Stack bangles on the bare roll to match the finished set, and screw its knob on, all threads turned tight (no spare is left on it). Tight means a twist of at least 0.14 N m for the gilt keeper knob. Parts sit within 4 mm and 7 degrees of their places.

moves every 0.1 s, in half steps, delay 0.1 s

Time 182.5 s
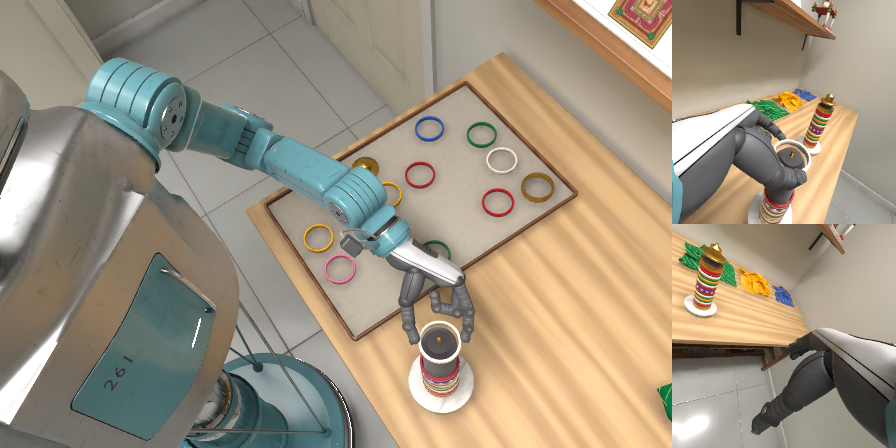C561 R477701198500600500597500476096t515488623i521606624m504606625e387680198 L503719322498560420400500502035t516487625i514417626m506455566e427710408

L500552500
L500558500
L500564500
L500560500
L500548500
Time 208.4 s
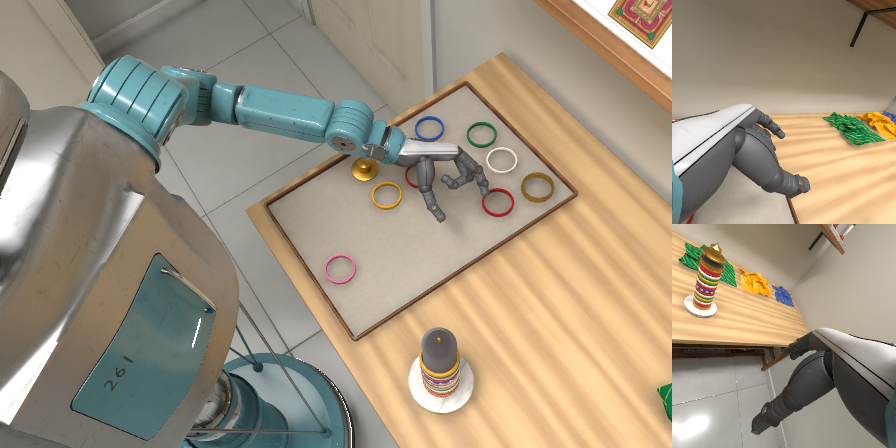C561 R477701198500600500597500476096t515488623i521606624m504606625e387680198 L518734386541560431414500449047t515496624i515411625m506456574e406699423

L526510607500468500500e503508492
L524514607500468500500e509506495
L522518607500468500500e513512489
L522524605500468500500
L522534601502470500500
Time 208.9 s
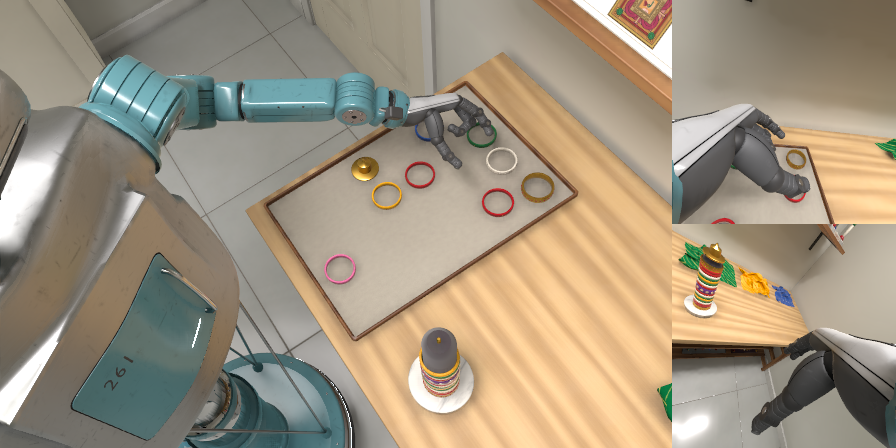C561 R477701198500600500597500476096t515488623i521606624m504606625e387680198 L524737415559560446432499426047t515496624i515411625m506456574e407701421

L521544596502470500500
L517560588500472500500
L515578576500474500500
L511586555502478500500
L507584533502482500500
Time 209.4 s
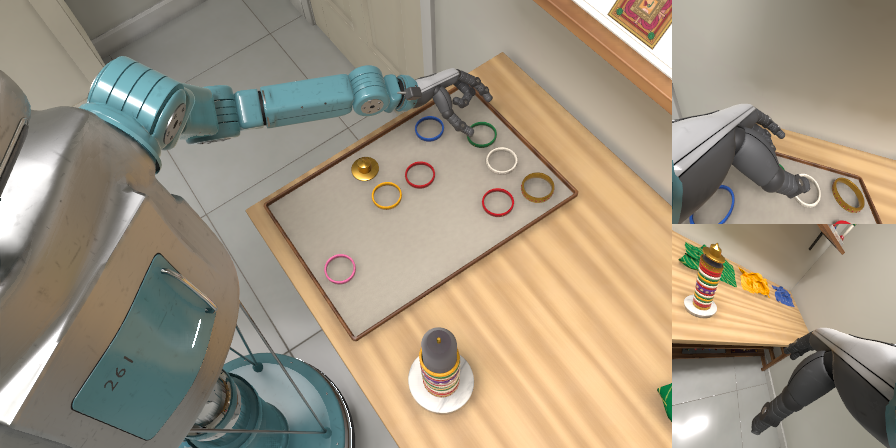C561 R477701198500600500597500476096t515488623i521606624m504606625e387680198 L529751440571560462453499412047t515496624i515411625m506456574e416706416

L505568515502488500500
L502550504
L500530502500496500500
hold
L500504500
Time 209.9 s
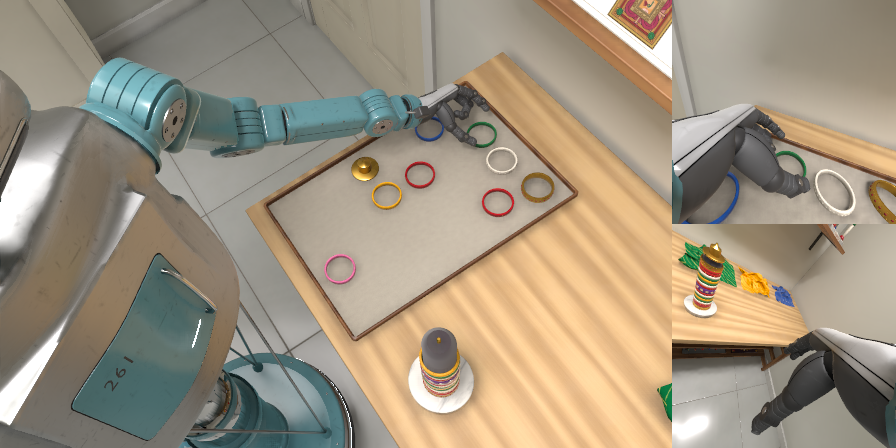C561 R477701198500600500597500476096t515488623i521606624m504606625e387680198 L530767445574560469462500408047t515496624i515411625m506456574e425708411

hold
hold
L500518498
L500534496
L500534498
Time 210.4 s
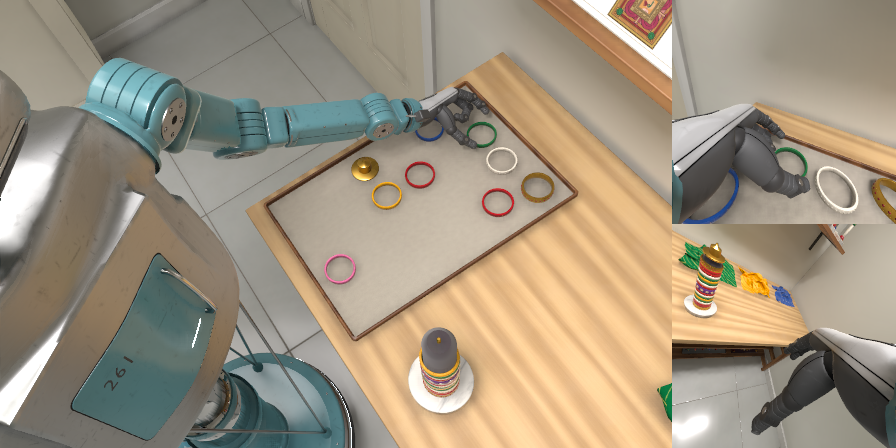C561 R477701198500600500597500476096t515488623i521606624m504606625e387680198 L530770444574560470462500407047t515496624i515411625m506456574e427709411

L502524500
L500514502
hold
Lt499499500
Lt498499500
hold
Lt498494500i499507500
Lt498488500i499512500
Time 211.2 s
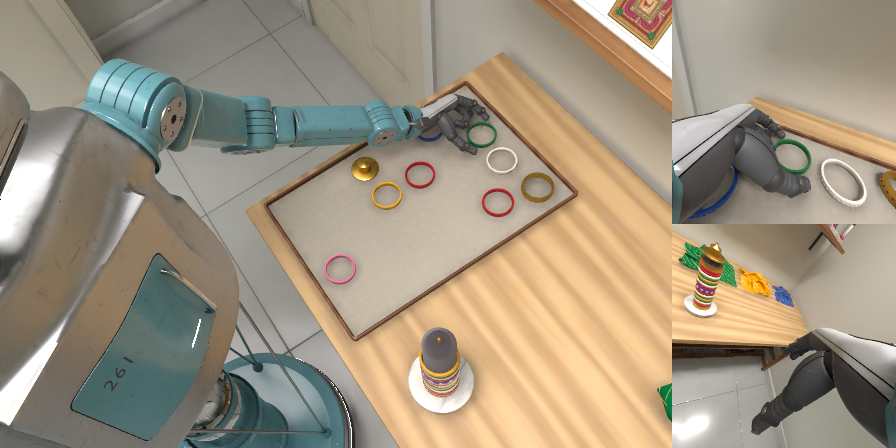C561 R477701198500600500597500476096t515488623i521606624m504606625e387680198 L531774444574560470462500407047t516496624i516411625m506456574e431708411

Lt498487500i499512500
Lt499497500i500503500
Lt499496500i500505500m500500497
hold
Lt499495500i500506500m500500497
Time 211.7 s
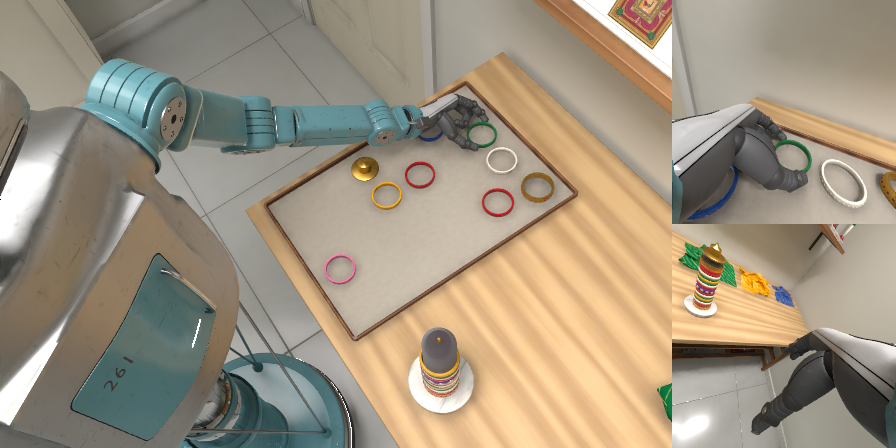C561 R477701198500600500597500476096t515488623i521606624m504606625e387680198 L531773445574560470462500407036t517489625i516418625m506456572e431708411

Li500507500m500500497
hold
Lt499494499m500500497
hold
L498502498m500500497
L498490498
L500472496
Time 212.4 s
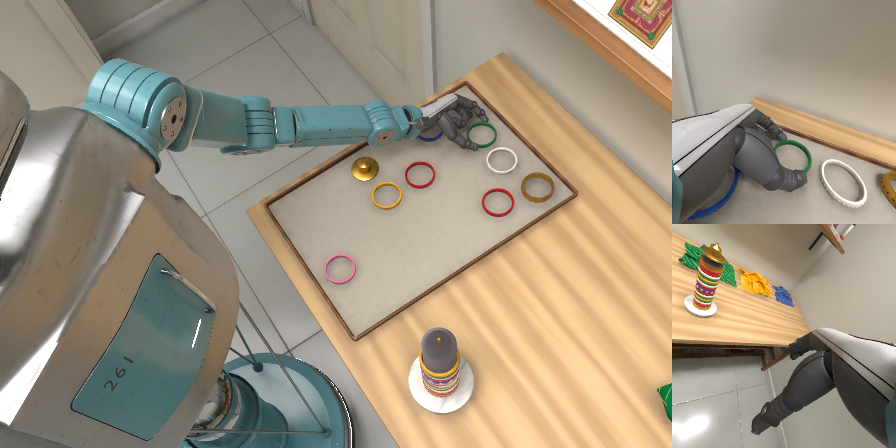C561 R477701198500600500597500476096t515488623i521606624m504606625e387680198 L530773444574560470462500407035t516488624i516419626m506456566e431708411

L501448494500502500500
L497430490
L496412478500506500500
L496400463500508500500
L493400447500512500500e452498501
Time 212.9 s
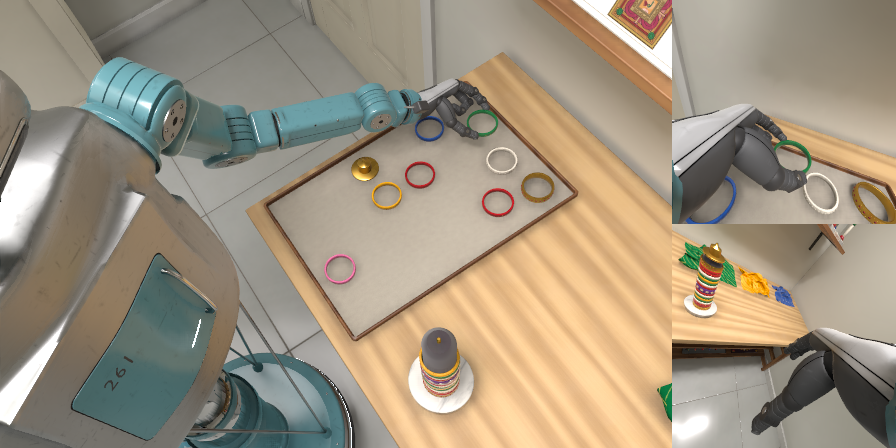C561 R477701198500600500597500476096t515488623i521606624m504606625e387680198 L530756441573560468460500408035t516488624i515419626m507456565e421710409

L490408435500516500500
L490418423500520500500
L488426414500522498500
L487434406500524498500
L486442402498526500500
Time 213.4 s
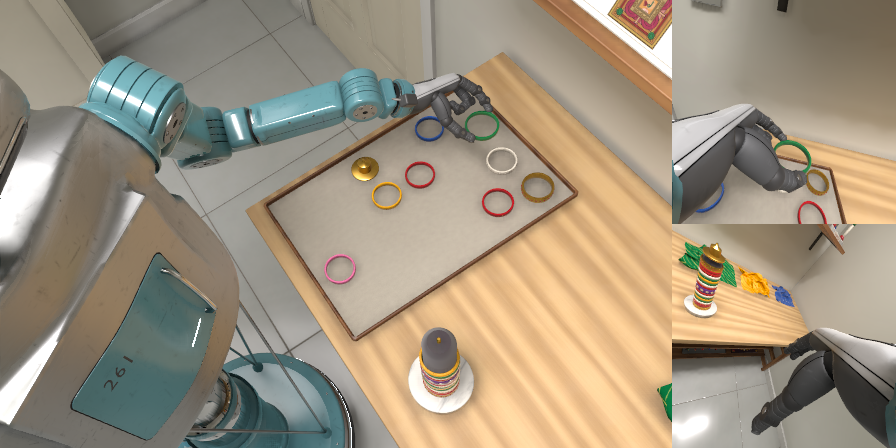C561 R477701198500600500597500476096t515488623i521606624m504606625e387680198 L527734421567561457446500416035t516488624i515419626m507456565e410710409

L484450400498526500500
L482454400500526500500
L482460398500528500500
L482462396498528500500e499494510
L480466396498528500500e503496508
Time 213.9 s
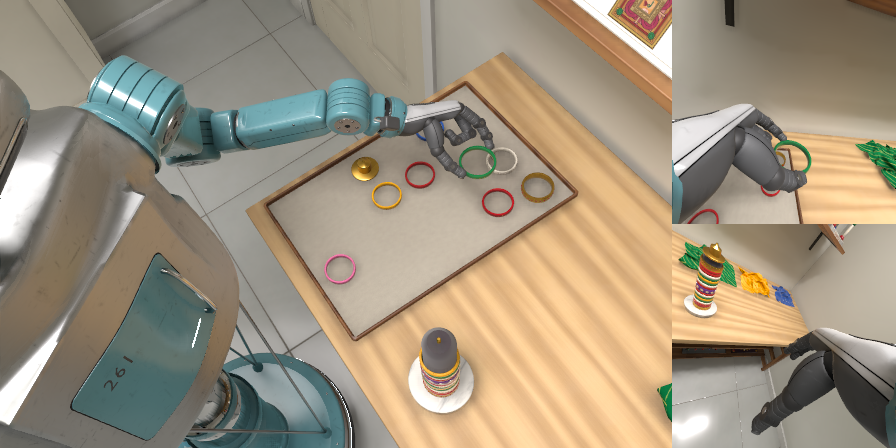C561 R477701198500600500597500476096t515488623i521606624m504606625e387680198 L522722394555561443428500430035t516488624i515419626m507456565e406709409

L478470393500528500500e508500501
L478474393500528500500e513504495
L476474393498526500500e517508492
L474476393498526500500e521510488
L474478393500526500500e526512484
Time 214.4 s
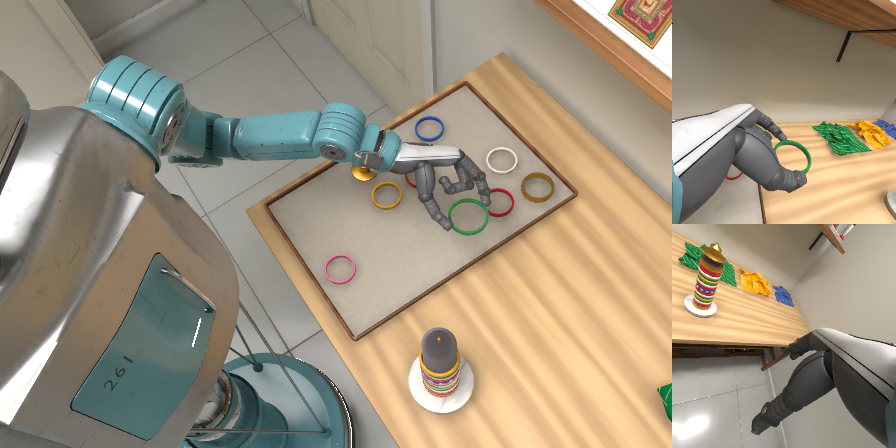C561 R477701198500600500597500476096t515488623i521606624m504606625e387680198 L516715366540560431414500449035t516488624i515419626m507456565e409710408

L475480391500526500500e528512479
L473482391500524500500t501494500i500506499m500499500
L470484393498524500500
L468488394498524500500
L471492407500522500500
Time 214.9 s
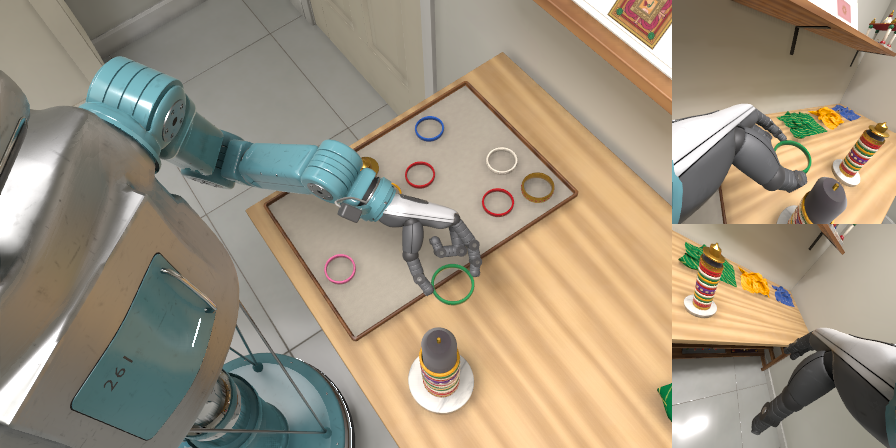C561 R477701198500600500597500476096t515488623i521606624m504606625e387680198 L508710337524560424405500470036t516489624i515420625m506455565e416714401

L476496421500518500500
L483500448500514500500
L489504471500512500500
L495504487
hold
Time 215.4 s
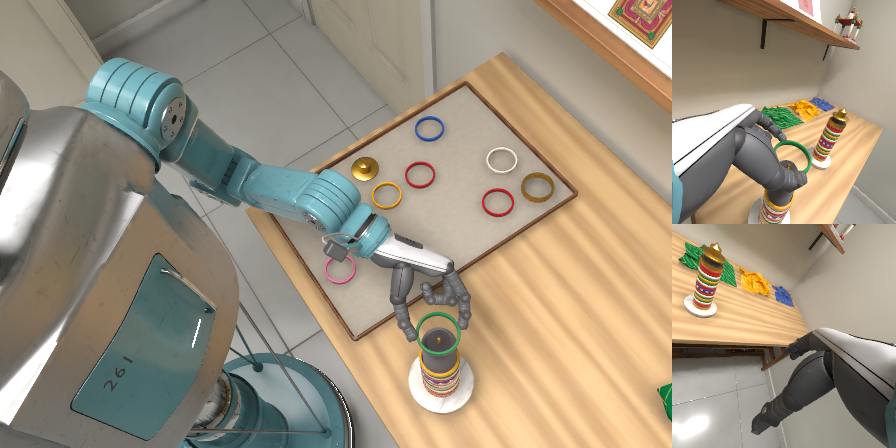C561 R477701198500600500597500476096t515488623i521606624m504606625e387680198 L503709321514560422401500483036t516489624i515420625m506455565e420716394

hold
hold
L502510502
L504520504
L502530502
L500536500
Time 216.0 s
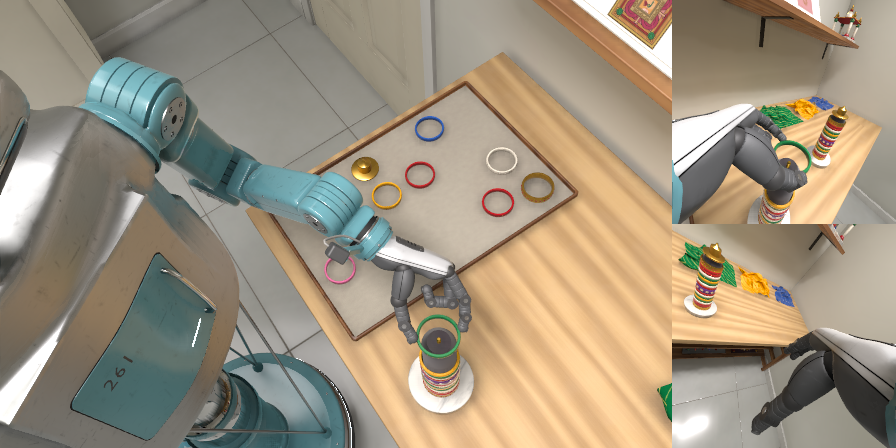C561 R477701198500600500597500476096t515488623i521606624m504606625e387680198 L503712322514560421401500483036t516489624i515420625m506455565e420716395

L500542500
L500546500
L500550500
L498552500
L498550500
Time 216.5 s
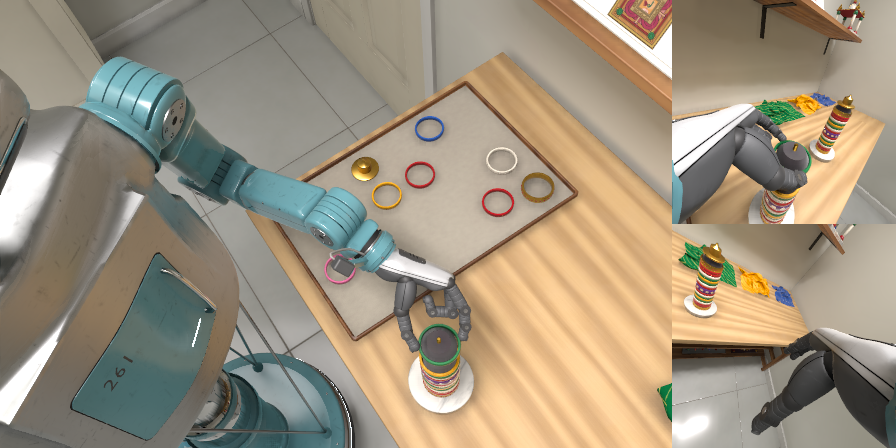C561 R477701198500600500597500476096t515488623i521606624m504606625e387680198 L503723322513560421401500483036t516489624i515420625m506455565e415715395

L500546500
L500532500
L500520500
L500510500
hold
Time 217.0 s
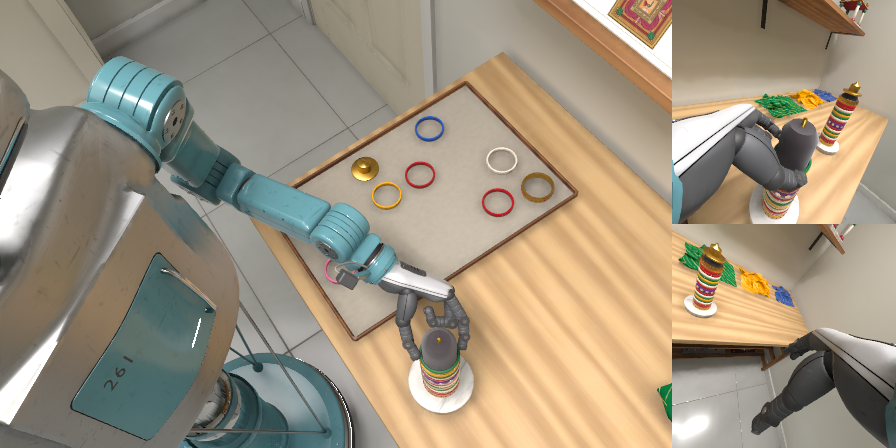C561 R477701198500600500597500476096t515488623i521606624m504606625e387680198 L503733322514560421401500483036t516489624i515420625m506455565e412715396

hold
Lt500495500i500504500
Lt500498500i500501500
Lt500501500i500499500
Li500499500
Lt500502500i500498500
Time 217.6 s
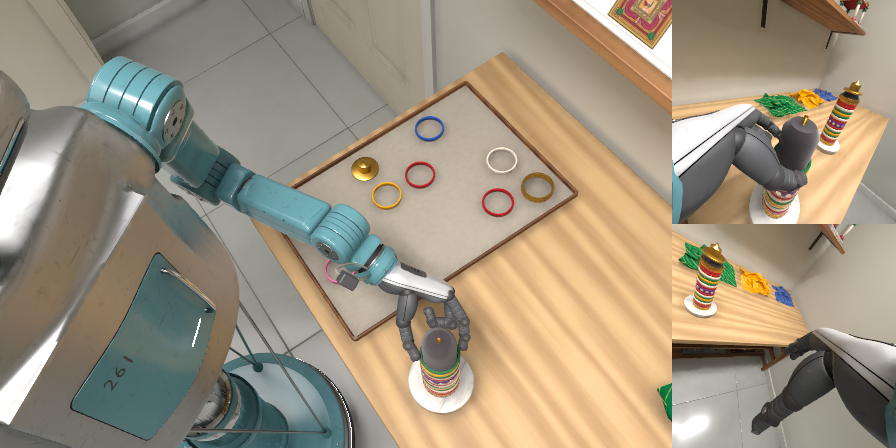C561 R477701198500600500597500476096t515488623i521606624m504606625e387680198 L503733322514560421401500483037t516489624i515418625m506455565e412715396

Lt500503500i500498500
Lt500506500i500494500m500500501
Li501494500m500501505
Lm500500506
Li500498500m500500506
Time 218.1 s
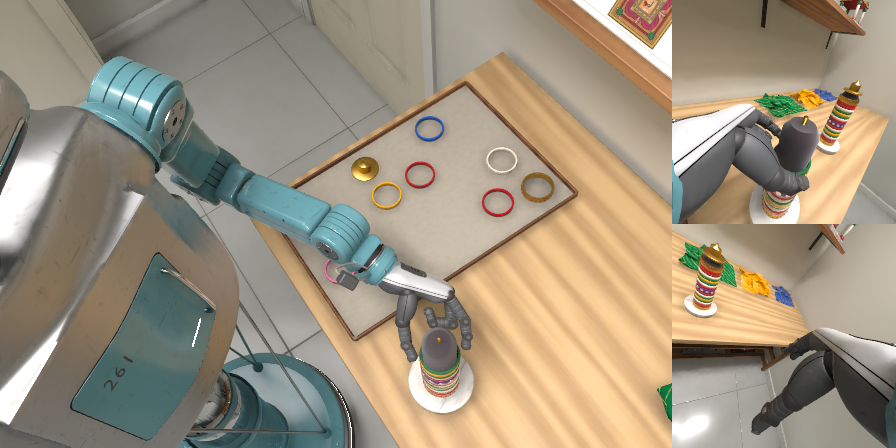C561 R477701198500600500597500476096t515488623i521606624m504606625e387680198 L503733322514560421401500483045t516495624i515413625m506456567e412715396

L500500502m500500504
L501492510t499500500
L504482522
L516474542500502502500m500500501
L529470557e538476564
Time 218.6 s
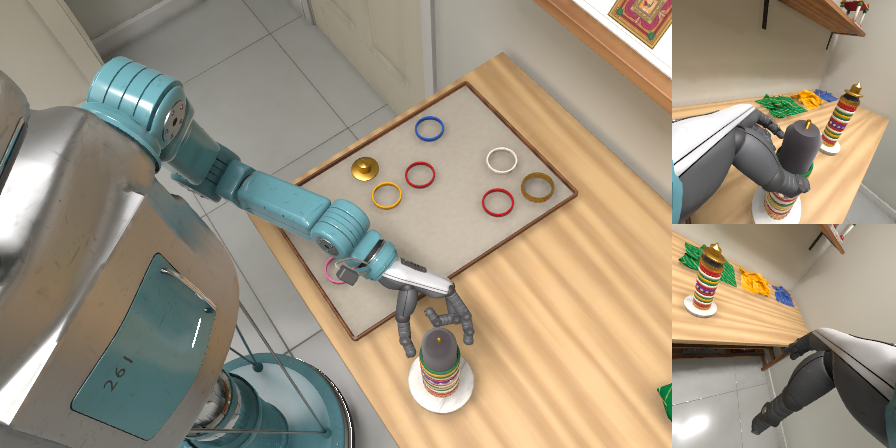C561 R477701198500600500597500476096t515488623i521606624m504606625e387680198 L503731324514560421401500483047t515496624i515411625m506456573e413715398

L547472575500502500500
L558480588
L561488594
L561496596
L559506598500498500500
